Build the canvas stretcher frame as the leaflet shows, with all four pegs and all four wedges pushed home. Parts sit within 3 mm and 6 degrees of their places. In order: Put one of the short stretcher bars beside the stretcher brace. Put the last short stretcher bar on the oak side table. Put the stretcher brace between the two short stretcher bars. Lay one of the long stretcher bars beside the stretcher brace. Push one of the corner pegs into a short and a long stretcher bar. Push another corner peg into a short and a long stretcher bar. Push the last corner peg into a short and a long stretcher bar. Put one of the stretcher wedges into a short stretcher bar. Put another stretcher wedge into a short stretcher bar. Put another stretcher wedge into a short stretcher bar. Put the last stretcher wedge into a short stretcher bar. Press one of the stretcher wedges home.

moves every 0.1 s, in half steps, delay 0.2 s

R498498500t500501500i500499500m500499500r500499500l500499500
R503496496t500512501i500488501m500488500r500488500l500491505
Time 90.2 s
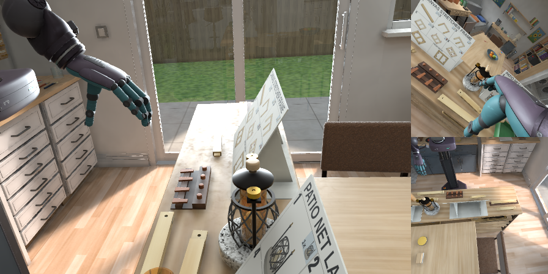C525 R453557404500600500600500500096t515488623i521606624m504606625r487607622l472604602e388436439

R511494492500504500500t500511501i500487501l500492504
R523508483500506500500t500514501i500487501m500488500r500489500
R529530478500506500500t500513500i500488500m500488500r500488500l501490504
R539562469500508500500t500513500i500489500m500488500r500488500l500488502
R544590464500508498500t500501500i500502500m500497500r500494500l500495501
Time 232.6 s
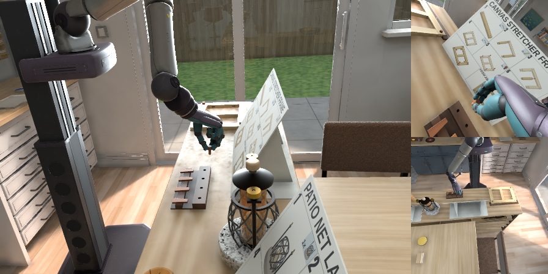C525 R497610477500600500594500535006t515537624i524557625m506557626r490543556l478541551e466490519

R531496636e505472592
R531498636
R533498636500500498500
R533500634
R533500634
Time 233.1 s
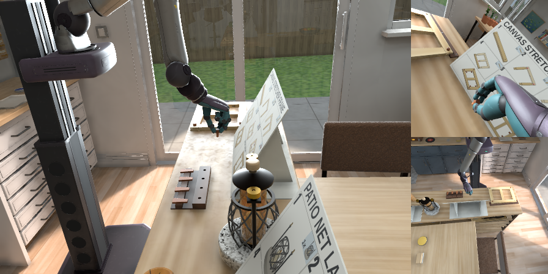C525 R504609505501600500594499535006t515537624i524557625m506557626r490543556l478541551e467483537

R533502634e491492586
R533502634
R533504636500500498500t500514495
R533502634
R533504634
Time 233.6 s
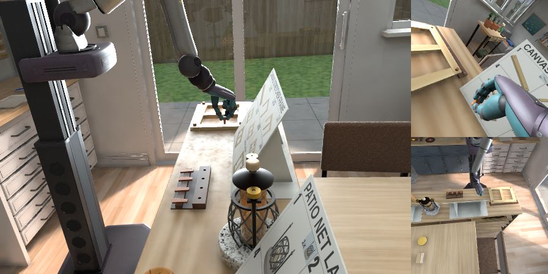C525 R511609533501600501594499535006t515537624i524557625m506557626r490543556l478541551e465480554

R533502632
R533504634500500498500e481510574
R531504634e479512576
R531504634e479518572
R533504632e480520566
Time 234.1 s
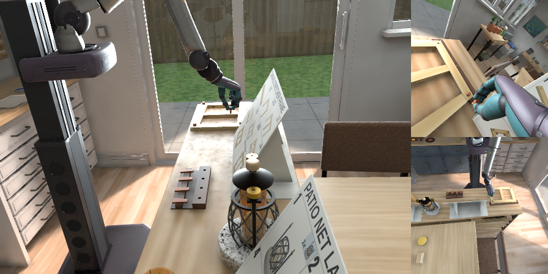C525 R519610561502600500594498535006t515537624i524557625m506557626r490543556l478541551e462480570

R533506632502500498500
R533506632
R531506632
R531508634500500498500
R531510634
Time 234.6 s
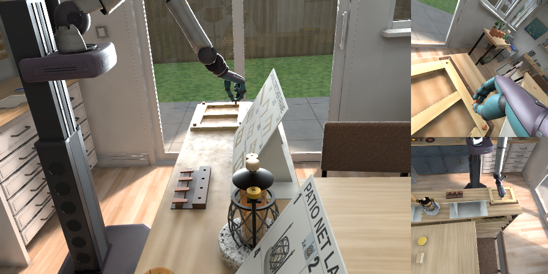C525 R526612590503600501594497535006t515537624i524557625m506558626r490543556l478541551e458484583

R531516634
R530520626500500498500
R526528615
R521534592
R513538565
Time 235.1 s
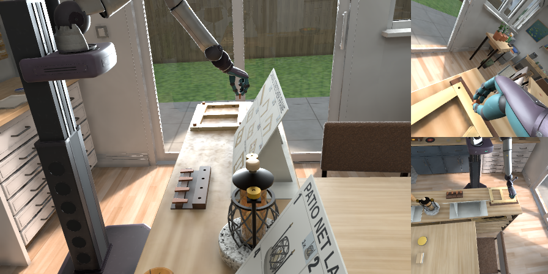C525 R533615618503600501594497535006t515537624i524557625m506558626r490543556l478541551e456492592

R507532535
hold
R499506504
hold
hold
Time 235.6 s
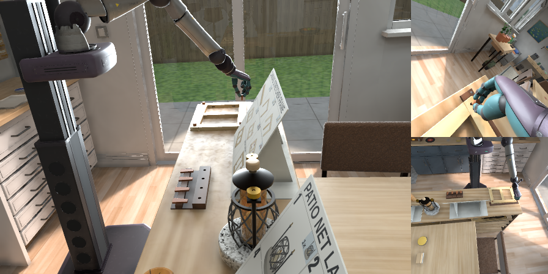C525 R536622631503600501594497535006t515537624i524557625m506558626r490543556l478541551e456504596

hold
hold
R499498496
R497498493
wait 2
R498498498t500513496m499491496
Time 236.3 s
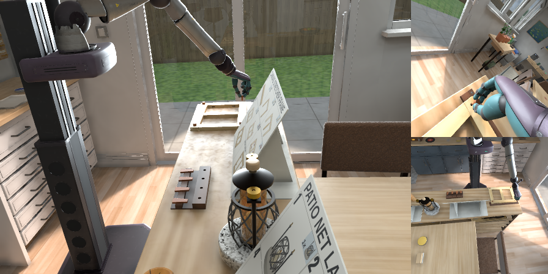C525 R536622631503600501594496535006t515537624i524557625m506558626r490543556l478541551e456504596

hold
hold
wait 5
R498500498
R502502500496500497500
R504506501494500497500
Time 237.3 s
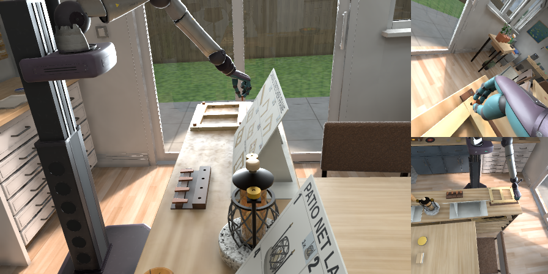C525 R536622631503600501594496535005t515536624i524556625m505557625r490543556l478541551e456504596

R502508502
R500510500
R498510498
R498512498
R498510498
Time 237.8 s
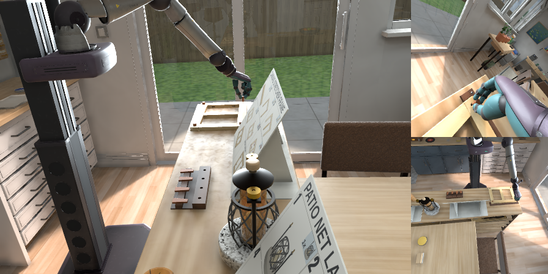C525 R537624631505600498594496535005t515536624i524556625m505557625r490543556l478541551e456506597

R498510498
R498508498
R498510498
R498510500
R498512498
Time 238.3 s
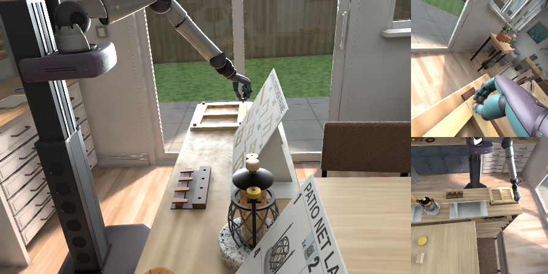C525 R537627631505600499594496535005t515536624i524556625m505557625r490543556l478541551e456509598

R498510498
R498508498
R498504498
hold
hold
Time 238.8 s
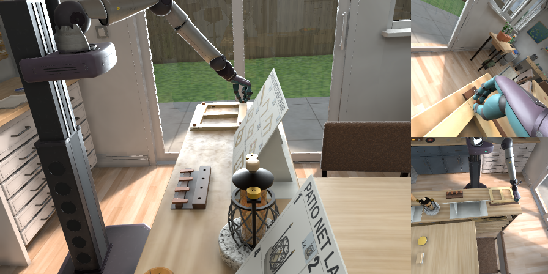C525 R537629631505600499594496535005t515536624i524556625m505557625r490543556l478541551e456511598

Rt500509497i499497499m500495497
R496500497t500502500i500499500m500499500
Rt500498500i500502500m500501500
Rt500496500i500503500m500503500
Rt500493500i500506500m500506500r500499501l500500501
Rt500488500i500510500m500510499r500498504l500499503
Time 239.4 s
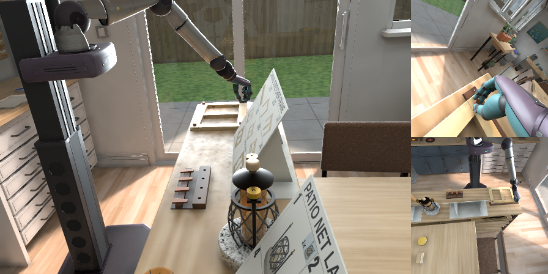C525 R537629631505600499594496535007t515536625i524558626m505558626r490543556l478541551e456511598

Rt500488500i500508500m501508499r500499503
Rt501489500i500504500m501504500r500498506l501498506
Rm501500500r500499504l500500504
Rr500500504l500500503
Rr500500502l500500502
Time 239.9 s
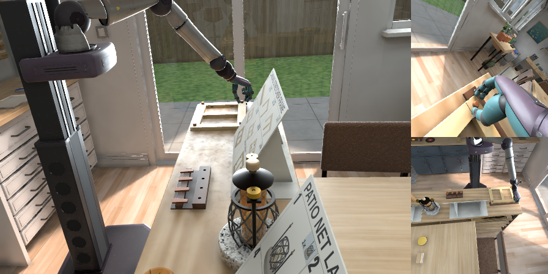C525 R537629631505600499594496535027t515526624i524568625m506568625r490541560l478540554e456511598

Rr500500502
R498498498t500497501r500500502
R498494498r500500502l501500501
R498490498t500498502
R498482498
R498472500t500502500
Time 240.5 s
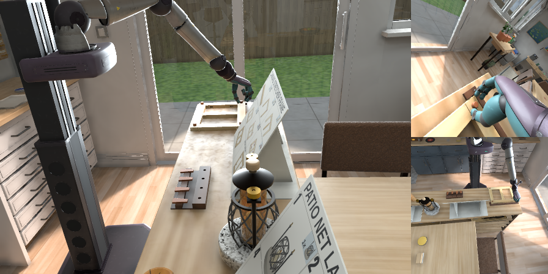C525 R537629631504600498594496535029t515523624i524567625m506568625r490541566l479539559e456511598

R498464500t500504499
R496460497
R498462498
R498472498
hold
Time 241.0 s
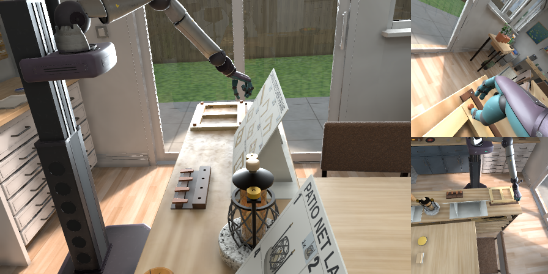C525 R537623631505600499594496535027t515525624i524567625m506568625r490541566l479540559e455507598

R498492498
hold
hold
hold
Ri500501500
Rt499495502i499508502m499494497
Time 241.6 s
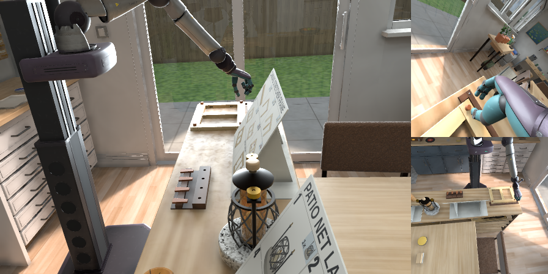C525 R537621631505600498594496535027t515526624i524567625m506568625r490541566l479540559e455503597

Rt499482502i497521502m499483483
Rt500470500i496529500m499478466
Rt501469497i493529496m500484461
Rt501478497i494518496m501493468
Rm501498485
Rm501499494
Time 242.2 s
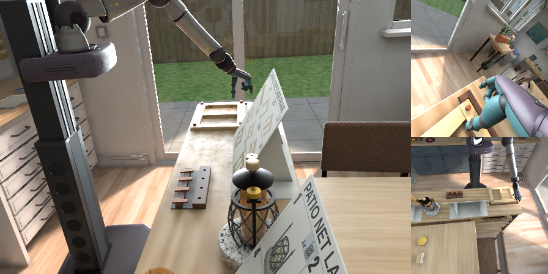C525 R537621631505600499594496535063t515494625i518601625m505544586r490541566l479540559e455503597

Rm500500497
hold
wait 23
R491492480t500514502i500485502
R482488459t500517502i500482502
R470484427i499485501
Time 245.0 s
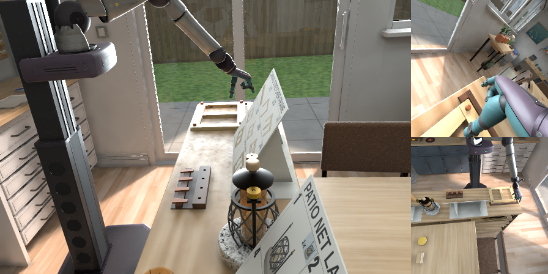C525 R537621631505600499594496535071t515488623i516605624m506543574r490541566l479540559e455503597

R462484403500496500500t499510500i499489500
R454486384500490500500t500509500i500489500e496448483
R450486373500484500500t500511500i500489500e509452467
R447490367500476502500t500510500i500489500e519456450
R447490365500472502500t500509500i500488500e530460434
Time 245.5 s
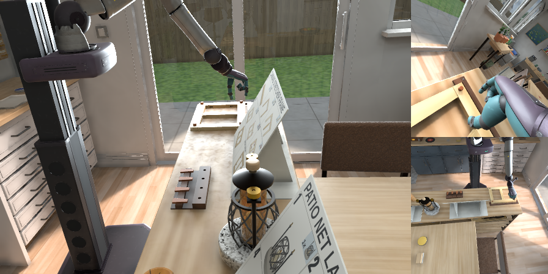C525 R531618614505600499592496538037t515510625i515580626m506543574r490541566l479540559e454495596

R445492367500470502500t500508500i500494500e533466426
R443492366502468502500t500510499i500495499e533474424
R443494368502468502500t500503499i500494499
R443494366501468504500t500504500i500498500
R443494368499470504500t500503499i500497499
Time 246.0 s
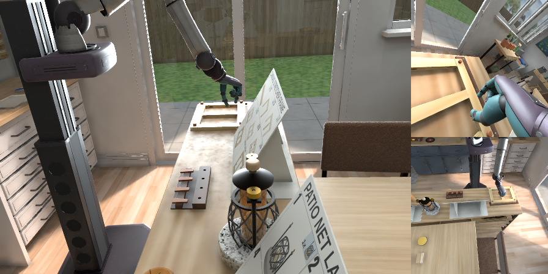C525 R520616587505600500583496556017t515524625i515568625m506543574r490541566l479540559e459487585

R443496368499470504500t500509498i501492498m500500498r500500498l500500498
R443496368500468502500t500501500i500501500m500501500r500499500l500499500e527508427
R443498368500468502500m500500501e525512429
R441498368500468502500r500500501l500500501e525520429
R439498368499468504500
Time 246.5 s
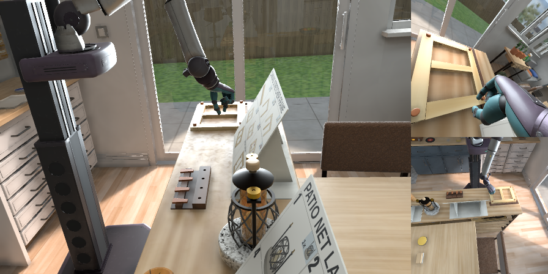C525 R509615560504600500568497573010t515529624i516563624m506544573r490540565l479539559e465485569

R439498368499468504500
R440500370500468502500
R438500370502468502500
R438500370500468502500
R438500370500466502500
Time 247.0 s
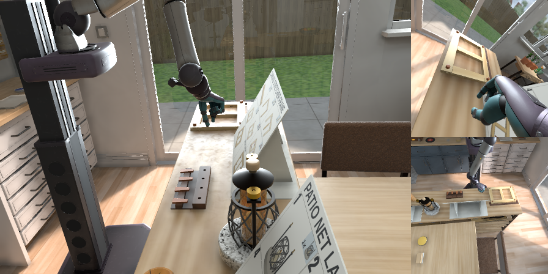C525 R496615533502600500550499587013t515527624i515567625m506543575r490540566l479539559e469489553

R438502372500466502500
R440502372500464502500
R440504370500464502500
R443508368498466502500
R446514371498468502500
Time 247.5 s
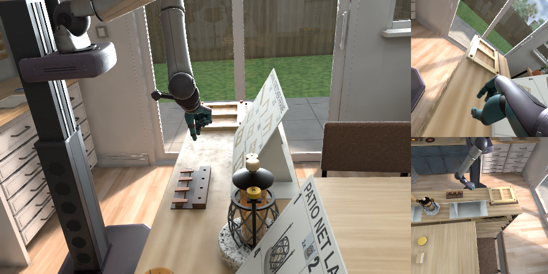C525 R484615506501600501527499596013t515527624i515567625m506543575r490540566l479539559e471496535

R455528382498478502500
R462540401500486502500
R476548432
R485548461
R492534483
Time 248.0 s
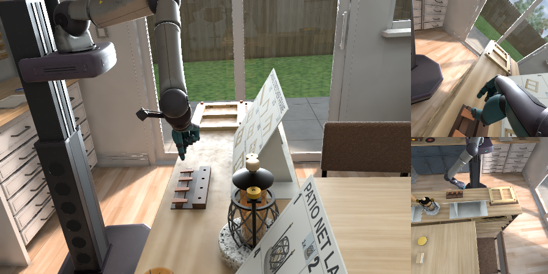C525 R474621481500600500509500600013t515527624i515567625m506543575r490540566l479539559e469507518

hold
R498504500
hold
hold
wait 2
R499498504
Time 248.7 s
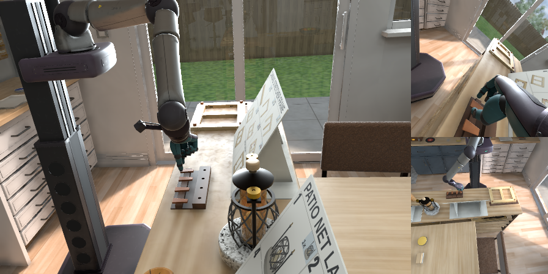C525 R473626478500600500509500600013t515527624i515567625m506543575r490540566l479539559e468514513

hold
hold
hold
R498500502
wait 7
R496504499
R496508499498502500500
R496514499
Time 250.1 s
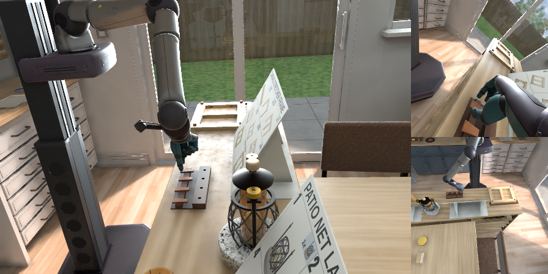C525 R473626478500600500509500600013t515527624i515567625m506543575r490540566l479539559e468514513

R498518502
R498518502
R498516502
R498512502
R498510502
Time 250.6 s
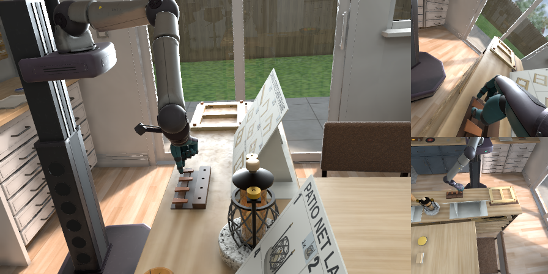C525 R473629478500600499510501600013t515527624i515567625m506543575r490540566l479539559e468516512

hold
hold
hold
Rt500505500i500496500
hold
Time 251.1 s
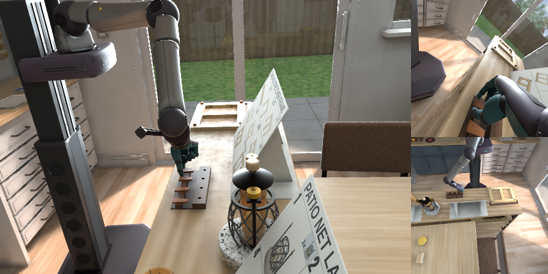C525 R473631478500600499510501600013t515527624i515567625m506543575r490540566l479539559e467518512

Rt500505500
Rt500505500i500496500
Rt499500500i499500500
Rt500504499i500495499m500500499
Rt501509497i502491497m500500497r500500497l500500498
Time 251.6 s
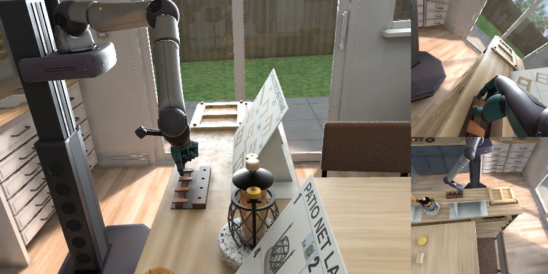C525 R473631478500600499510501600007t515532625i515563626m506543575r490540566l479539559e467518512

Rt501513496i502488496l501500497
Rm500500497r500500497
Rt501513496i501488496m500500497r500500497l501501497
Rm500500497r500500497
Rm500500497r500500497l500500498
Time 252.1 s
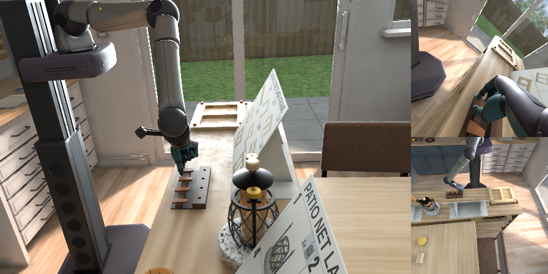C525 R473631478500600499510501600005t515533624i516562625m506543571r490540563l479539557e467518512

Rm500500497r500500497l500500498
hold
R498498500m500500497r500501497l500501498
R498494500
R498490500m500500497l500501498
R498482502
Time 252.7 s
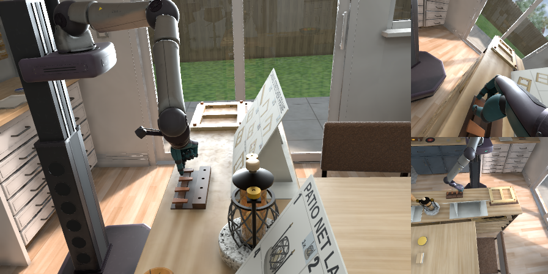C525 R473631478500600499510501600005t515533624i515562625m506544567r490540558l479540553e467518512

R498476502m500501498r499501499l500501499
R498470502
R500464502
R500454512502506500500
R503446523502512498500
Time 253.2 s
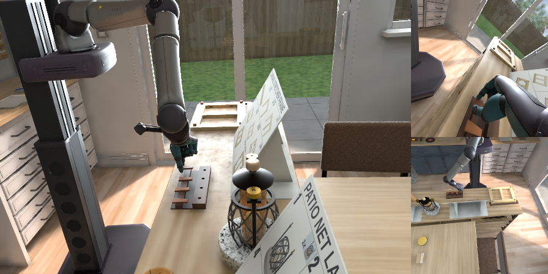C525 R473628478500600499510501600005t515533624i515562625m506544563r490542556l478542551e468515513

R505446545500522500500
R509450564500532500500
R514460587500540500500e510438568
R516466597500544500500
R519474608500546500500
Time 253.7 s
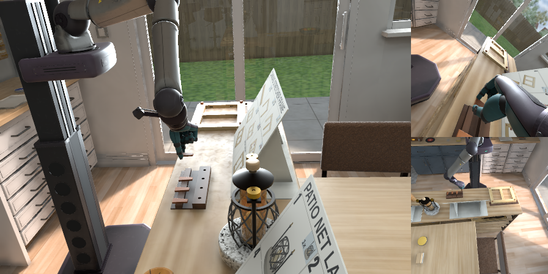C525 R474618484500600500520500598005t515533624i515562625m506545563r490542556l478542551e469505518

R520478610500546500500
R520484614500546498500
R519488616500546498500
R521492616500546498500
R521494616500546500500
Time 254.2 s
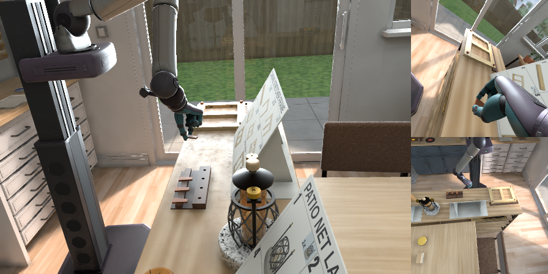C525 R478613505500600499551501586005t515533624i515562625m506545563r490542556l478542551e470492534

R521494616500546500500
R521496618500546500500e481464586
R521498618500546500500e479468590
R521500618500544500500e476474596
R521502616500546500500e472478597
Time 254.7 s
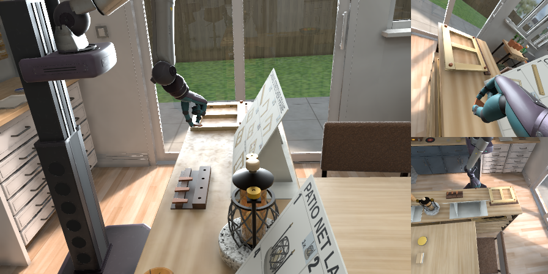C525 R483611530500600499576500565005t515533624i515562625m506545563r490542556l478542551e466482550

R522502614500546498500e467484602
R524504615500546498500e460490605
R522508612500546498500e455496613
R522512610500546500500
R521516606500546500500
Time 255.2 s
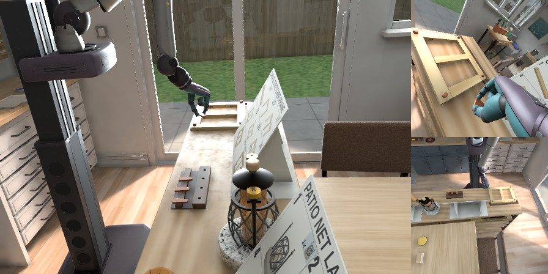C525 R489612554500600499593500537005t515533624i515562625m506545563r490542556l478542551e461478570

R520528600498546500500
R515538591500544500500
R512554572500540498500
R509562552500534498500
R506564529
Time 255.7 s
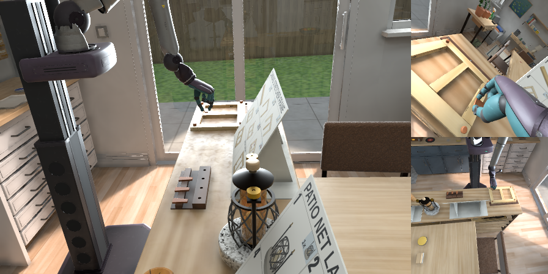C525 R493617576499600499600501504005t515533624i515562625m506545563r490542556l478542551e450481593

R502554514
R499534504500504500500
R498516500
hold
hold
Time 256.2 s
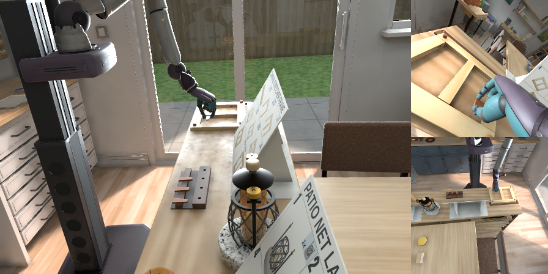C525 R495629584499600499599500489005t515533624i515562625m506545563r490542556l478542551e446494605

hold
hold
hold
R499498496
hold
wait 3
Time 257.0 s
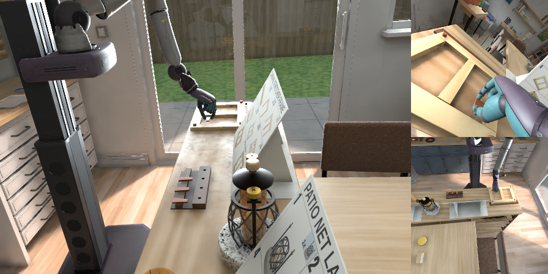C525 R495629583499600499599501489005t515533624i515562625m506545563r490542556l478542551e446495605

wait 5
R497502495498502500500
R495506493498504498500
R493510493500506498500
R493512493500506498500
R493512495
R495512495
R497510495500502500500
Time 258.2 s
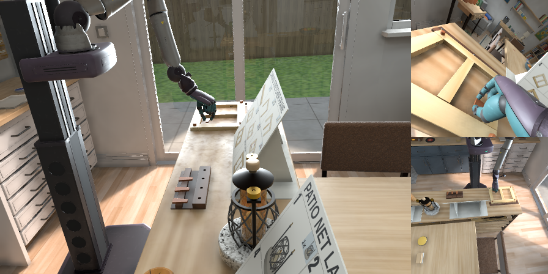C525 R494631583500600499599500486005t515533624i515562625m506545563r490542556l478542551e445497606

R499510496
R499506494
R497502492
R497500490
R496498487
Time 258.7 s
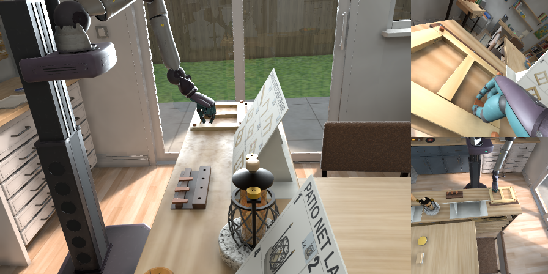C525 R494633582500600499599500485005t515533624i515562625m506545563r490542556l478542551e446499607

R496498487
R496498485
R496498483500498500500
R496498483e507502493
R496500483e509502491
